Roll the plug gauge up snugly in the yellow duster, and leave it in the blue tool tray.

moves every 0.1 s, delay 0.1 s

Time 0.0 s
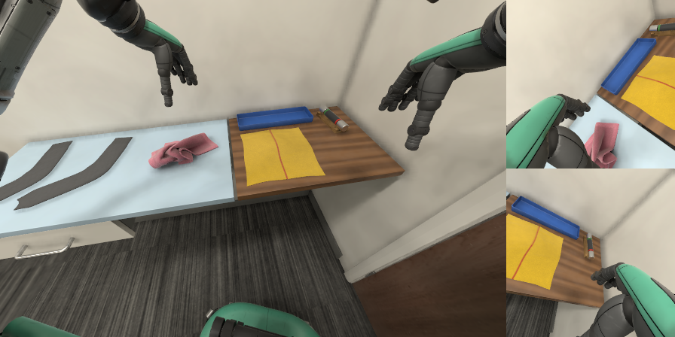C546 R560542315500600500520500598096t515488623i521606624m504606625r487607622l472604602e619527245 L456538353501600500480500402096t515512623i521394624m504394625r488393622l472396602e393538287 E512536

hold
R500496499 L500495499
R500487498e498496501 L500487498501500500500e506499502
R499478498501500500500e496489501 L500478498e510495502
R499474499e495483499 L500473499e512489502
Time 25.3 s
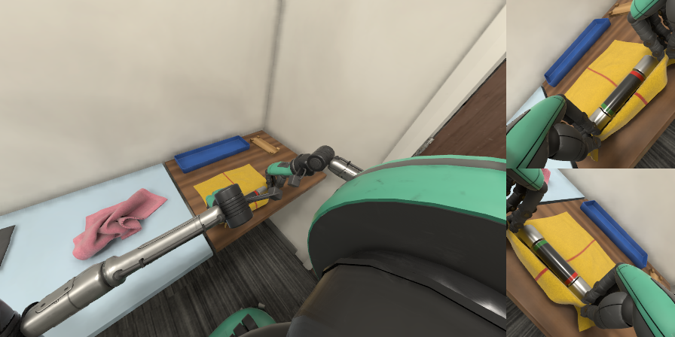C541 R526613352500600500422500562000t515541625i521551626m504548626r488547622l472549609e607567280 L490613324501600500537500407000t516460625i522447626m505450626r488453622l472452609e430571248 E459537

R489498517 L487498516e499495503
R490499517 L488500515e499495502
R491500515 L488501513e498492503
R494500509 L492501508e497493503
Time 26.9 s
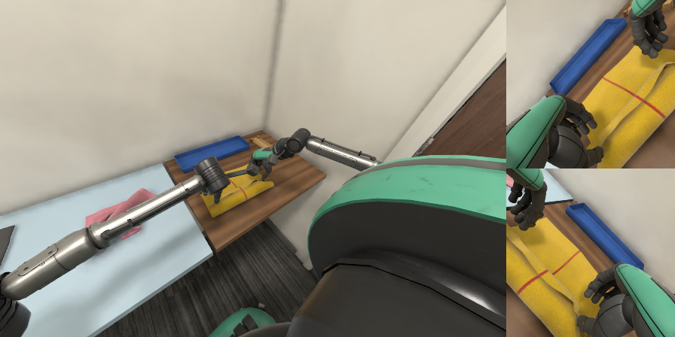C541 R514611368500600500421500562029t515525624i521569626m504568625r488564621l472570609e600557303 L477611340500600500537500407029t515475624i521430626m504431625r487433622l472432610e429561252 E459537

R495477507t500501500m500499500 L495478507m500501500e497484505
R497479504 L497480503e496481505
R498487501 L498487501e497486503
R500495500 L499495500
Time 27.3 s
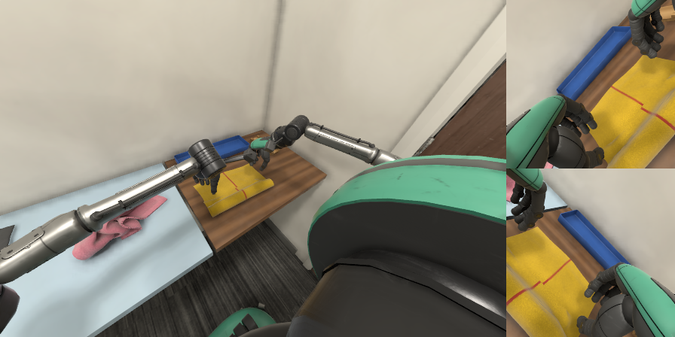C541 R511603371500600500421500562028t515525624i521569625m504568625r488569621l473571609e599554307 L475602343500600500537500407028t515475624i521432626m504432625r488432622l472429609e428555254 E459537

hold
hold
Rt508490500i500508500m500508500r500508500l500508500
Rt516473500i500518501m500514501r500517501l503507500
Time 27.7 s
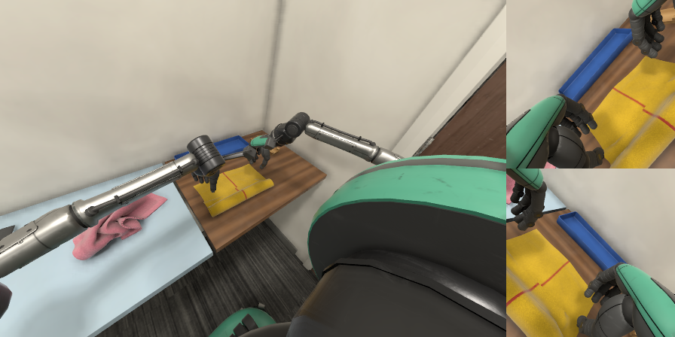C541 R511602371500600500422500562029t515525624i521569625m504568625r488569621l473571609e599553307 L475601343500600500537500407028t515475624i521432626m504432625r488432622l472429609e427554255 E459537

Rt515471500i500519501m500519503r501518501l502516498
Rt515472496i501519499m500519502r500518500l499516497
Rt515474491i502519497m501519500r498518498l496515497
Rt515476487i502518496m501519498r498518497l494514495
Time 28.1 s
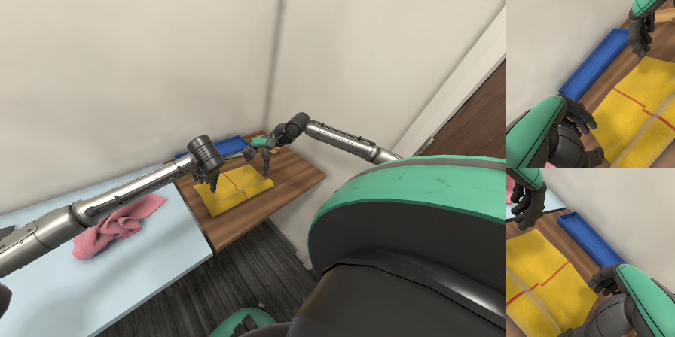C541 R511602371500600500422500562086t535491623i521593626m504591628r488592622l474590607e599554307 L475601343500600500537500407028t515475624i521432626m504432625r488432622l472429609e427554255 E459537

Rt516481487i502518495m500519497r498518496l495514494
Rt515490489i502518493m500519496r498518494l496514493
Rt513494491i502517492m500519494r498518493l496512492
Rt516496489i501514492m500518492r498517491l497508494
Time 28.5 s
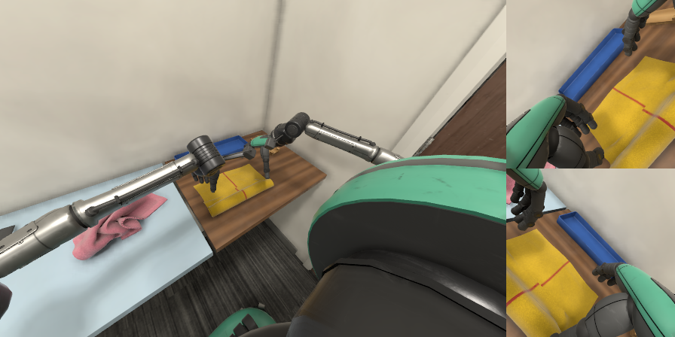C541 R511602371500600500422500562096t556472610i524617619m504616624r485616617l467609600e599554307 L475601343500600500537500407028t515475624i521432626m504432625r488432622l472429609e427554255 E459537

Rt517500490i501512492m500518491r499516490l498505496
Rt517502490i501510492m500517489r499514490l498505496
R500500499t515503490i501508492m500513491r499510492l498505495 L499499499t500503500i500497500m500497500r500496500l500497500
R499503496501501501500t516504489i501508493m500509494r499507494l499505495 L496496494500504500500t500509500i500491500m500491500r500491500l500491500
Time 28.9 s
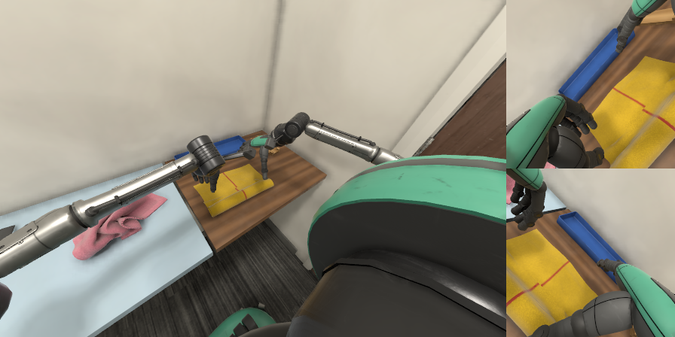C541 R511602371500600500422500562096t577472597i525632608m504639612r483637604l464615594e599554307 L475601343500600500537500407028t515475624i521432626m504432625r488431622l472429609e427554255 E459537

R498506492502502502500t514504489i501510490m500506497r499505496l499505495 L493493488500508500500t500514500i500486500m500486500r500488500l500486500
R497510487504503504500t512503488i501507492m500505497r500504497 L489489481500513500500t500513500i500487500m500487500r500488500l501490500
R496513483506504506500t513502484i501504494m500505496r500503497l498504495 L485486476500516500500t500508500l501495500
R496516479507505507500t512504485i501504494m500505495l498504495 L483485473500518500500m500497500l500497500
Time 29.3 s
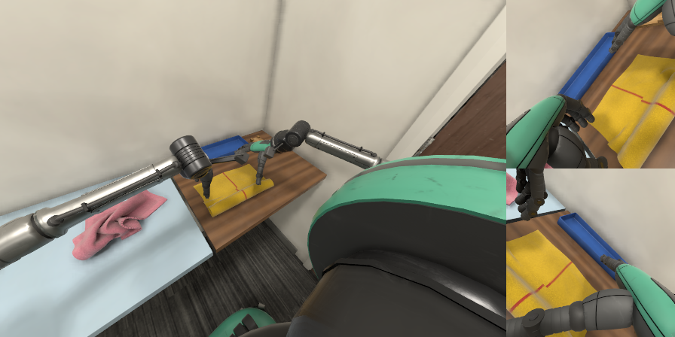C541 R510605367495600505424493565096t595478583i526641600m504648607r482644599l463620589e600558303 L471598337500600500523500403057t515489624i521417626m504417625r488418622l473416609e420553250 E459537

R496518476507505507500t510504487m500504496r500501499l498504495 L484484472500519500500
R495519475507505508500t510505485l498504495 L484484472499519500500e469492472
R495519476507505508500t509506483i500504495 L483484473499519499500e472491472
R494519476507505508500t508505482 L483485474499519499500
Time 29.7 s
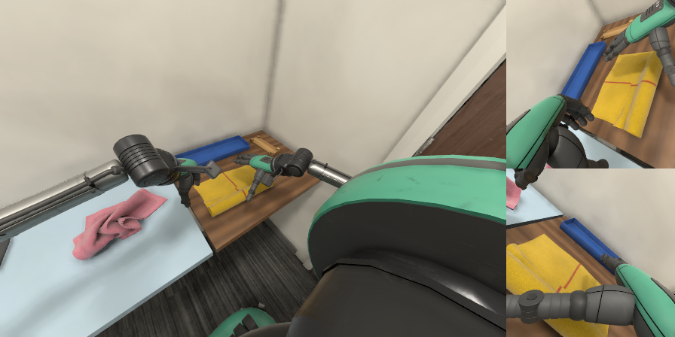C541 R508613358484597516431478569096t611489567i527643598m504653602r482645597l461624584e603569289 L464591326500600500495500400060t515491624i521416626m504416625r488416622l472413609e406551239 E459537

R494519476507505508500t506504482i500502497 L484486475499518500500
R494519476507504508500t505505486i500499500 L488488480500514500500
R495520475507505508500t504506487 L492491486500510499500
R495519476508505508500t504506487i500502497 L496495493
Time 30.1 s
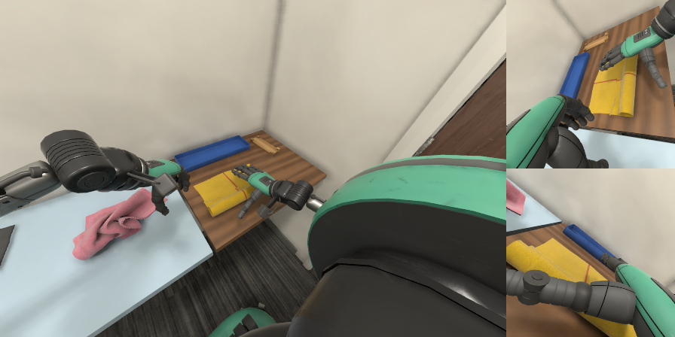C541 R506621348474593527439462570096t619494545i527643598m504653602r482645597l461625583e600581269 L458586316500600501472501404060t515491624i521416626m504416625r488416622l472413609e397549228 E459537

R494519477508505508500t503506489 L498499497499502500500
R495518479506504507500t501502492
R496516483505503506500
R498514489503502503500
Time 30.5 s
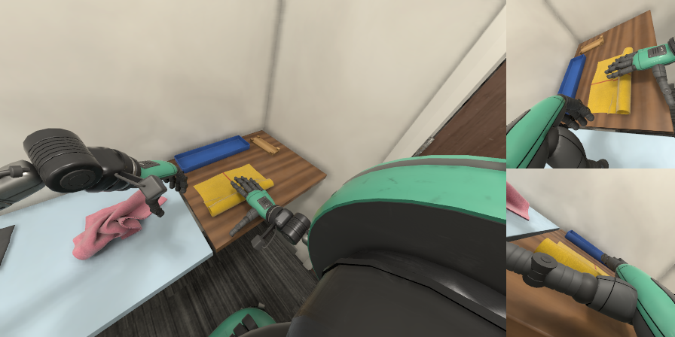C541 R503628339466586539449449569096t622503533i527643598m504653602r482645597l461625583e590587246 L457585315500600500469500405060t515491624i521416626m504416625r488416622l472413609e396549226 E459537

R498512495501501501500
R499511499
R501509499
R505506494
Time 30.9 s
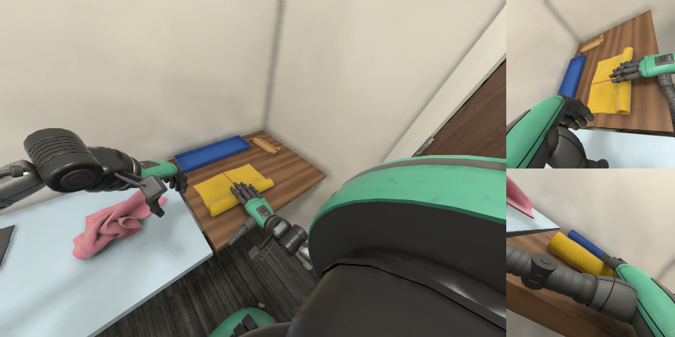C541 R503633337465584542451446568096t622501531i527644597m504653602r482645597l461626582e586589239 L457585315500600500469500405060t515491624i521416626m504416625r488416622l472413609e396549226 E459537

R509504489
R511503487
R512503486
R512503485
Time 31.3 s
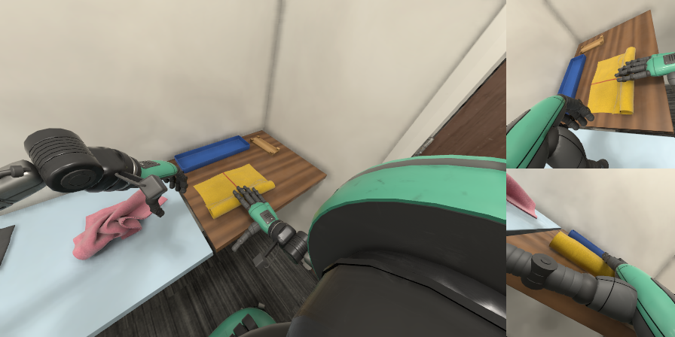C541 R506633333465584542451445568096t622501531i527645595m504653602r482645597l461626582e587586236 L457585315500600500469500405060t515491624i521416626m504416625r488416622l472413609e396549226 E459537

R512503485498501499500
R511502486
R509502489498500499500
R502502499
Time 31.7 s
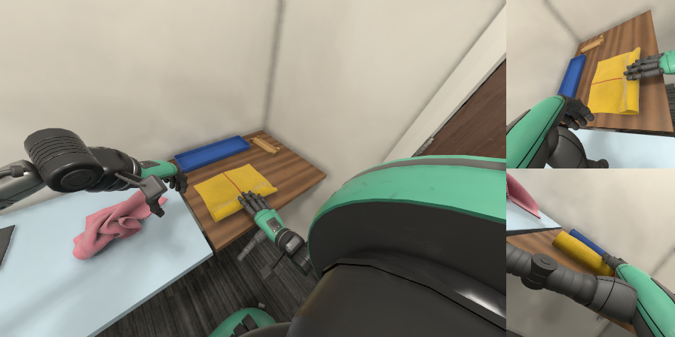C541 R510633327465584542452446569096t622501531i527645595m504653601r483647595l461625583e589580230 L457585315500600500469500405060t515491624i521416626m504416625r488416622l472413609e396549226 E459537

R493503511
R486503520499500500500
R483502525
R481502526i500501499
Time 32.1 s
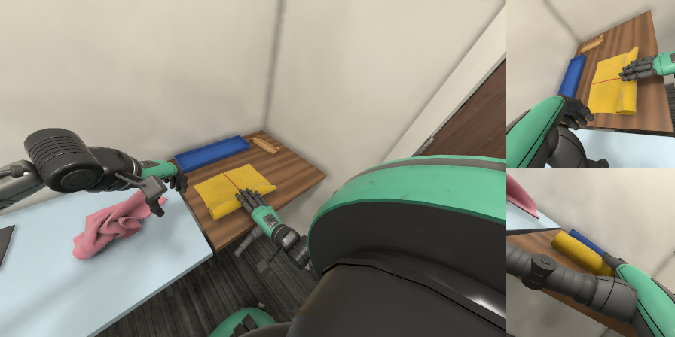C541 R507633332465584542452445568096t622501531i527645595m504653602r483646596l461625583e588583233 L457585315500600500469500405060t515491624i521416626m504416625r488416622l472413609e396549226 E459537

R480503527499500500500
R480503527i500501499
R481502527499500500500i500499501
R481502527499500500500
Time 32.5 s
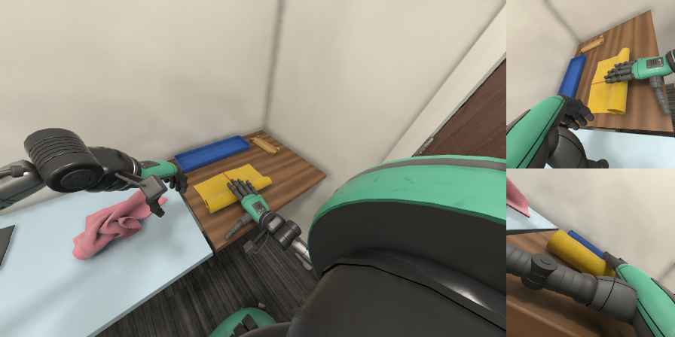C541 R498633343465583543452445568096t622501531i527646594m504653602r482645597l461627580e583592243 L457585315500600500469500405060t515491624i521416626m504416625r488416622l472413609e396549226 E459537

R480503527i500498502
R480503527499500501500
R481503527l499498503
R481502526l498498502
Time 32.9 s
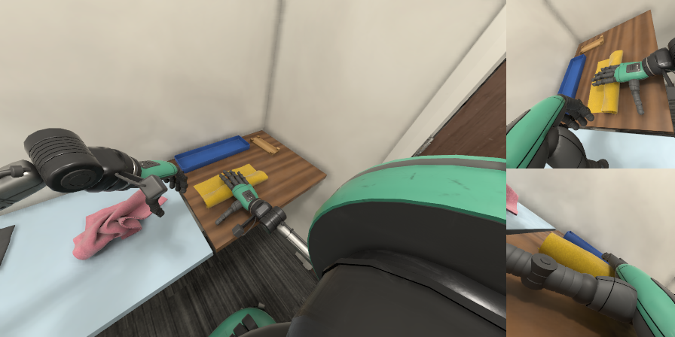C541 R490633355464583543452444568096t622501531i527644597m504653602r482645597l461626581e576599255 L457585315500600500469500405060t515491624i521416626m504416625r488416622l472413609e396549226 E459537

R482501525499500500500l497499500
R485501522l499500499
R489501517l501502498
R494500509
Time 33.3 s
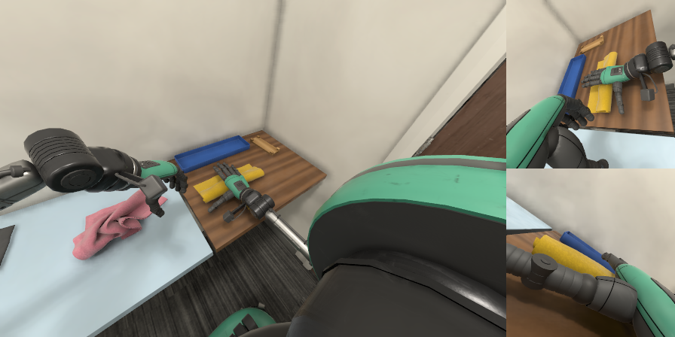C541 R483633364465583543452444568096t622501531i527644597m504653602r482645597l459623585e569603265 L457585315500600500469500405060t515491624i521416626m504416625r488416622l472413609e396549226 E459537

R498498503l501502498
R500494501l501500500
R501490500l501499501
R505488495l501498502
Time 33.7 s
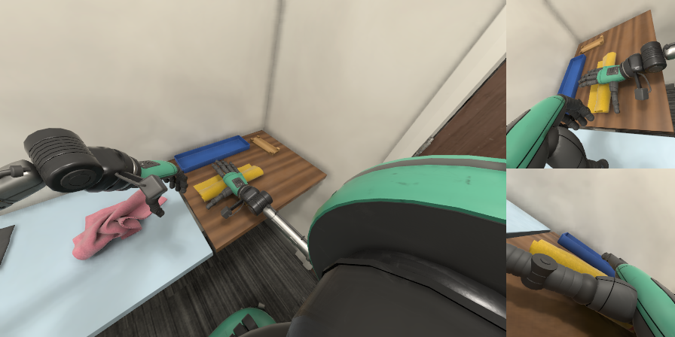C541 R482631366465583543452445568096t622501531i527644597m504653602r482645597l461625583e568604268 L457585315500600500469500405060t515491624i521416626m504416625r488416622l472413609e396549226 E459537

R509490488
R516495479499500500500
R522499471498500499500
R525501467
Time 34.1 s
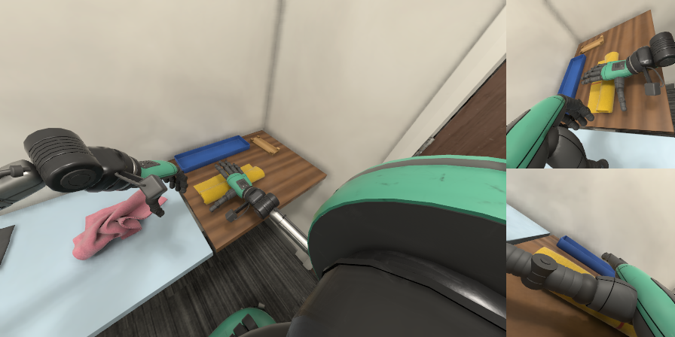C541 R487628359465584542452445569096t622501531i527644597m504653602r482645597l461623585e572602263 L457585315500600500469500405060t515491624i521416626m504416625r488416622l472413609e396549226 E459537

R524501468499500499500
R519501475499500499500
R512501483
R506501491
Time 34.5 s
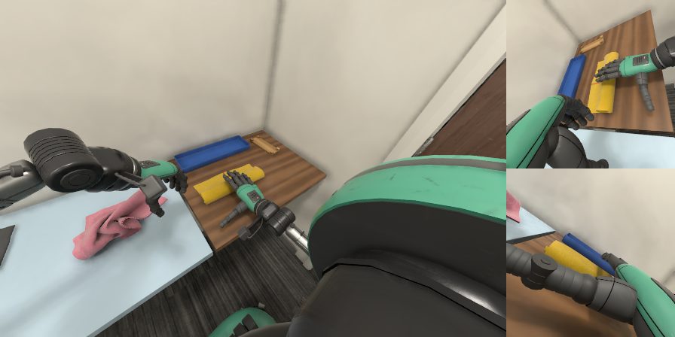C541 R496628347466585541451447569096t622501531i527644597m504653602r482645597l461623585e581596251 L457585315500600500469500405060t515491624i521416626m504416625r488416622l472413609e396549226 E459537

hold
R500500500499500500500
hold
hold
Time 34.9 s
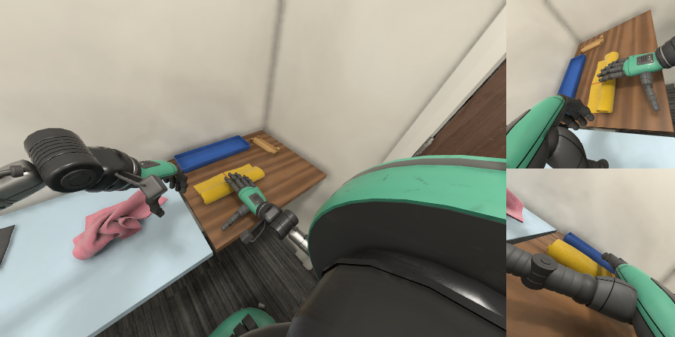C541 R497628345466585540451447570096t622501531i527644597m504653602r482645597l461623585e582594248 L457585315500600500469500405060t515491624i521416626m504416625r488416622l472413609e396549226 E459537

R501504499
R502509498
R501512498
R499511500
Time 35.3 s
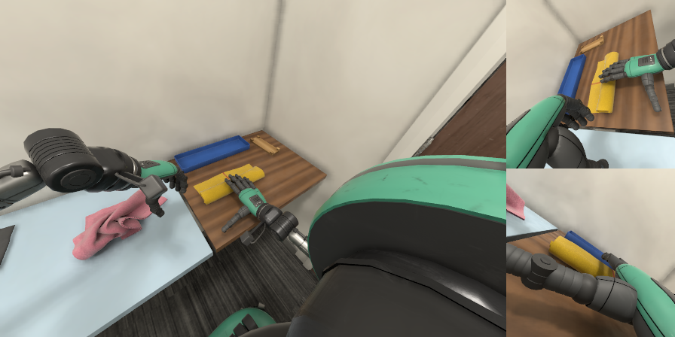C541 R497631345466585540451447570096t622501531i527644597m504653602r482645597l461623585e582594248 L457585315500600500469500405060t515491624i521416626m504416625r488416622l472413609e396549226 E459537

R495506506
R491503513
R486502520500500500500
R482502524
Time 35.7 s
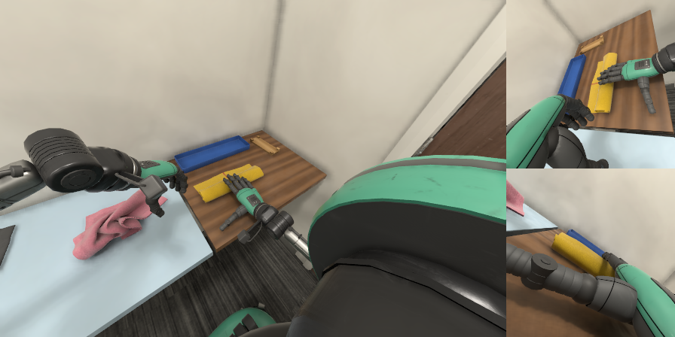C541 R494633349465585541451447569096t622501531i527644596m504653602r482647595l461623585e580596250 L457585315500600500469500405060t515491624i521416626m504416625r488416622l472413609e396549226 E459537

R481501526500500500500
R480501526500500500500
R480502526
R481502526500500501500
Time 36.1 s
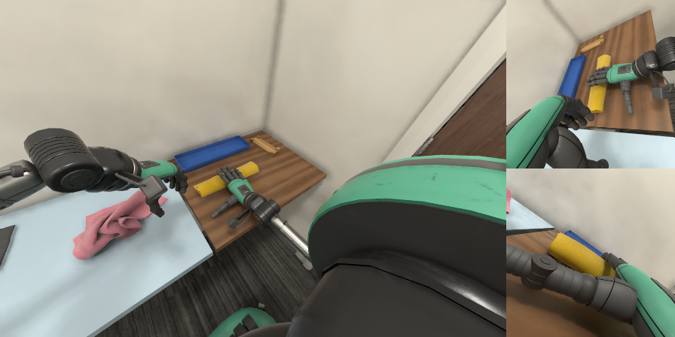C541 R486633360465584542452445568096t622501531i527644596m504653602r483645597l462626581e573602261 L457585315500600500469500405060t515491624i521416626m504416625r488416622l472413609e396549226 E459537

R481501526
R481500526
R481500526500500501500
R481500526
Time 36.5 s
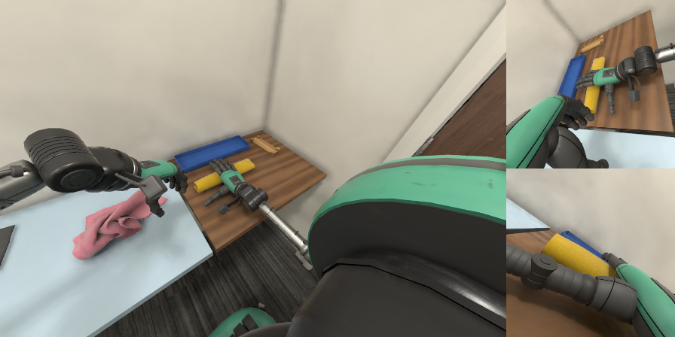C541 R478633371465583543452445568096t622501531i527644596m504653602r482645597l462624583e565604272 L457585315500600500469500405060t515491624i521416626m504416625r488416622l472413609e396549226 E459537

R481499526
R482499525
R485499520
R489499515
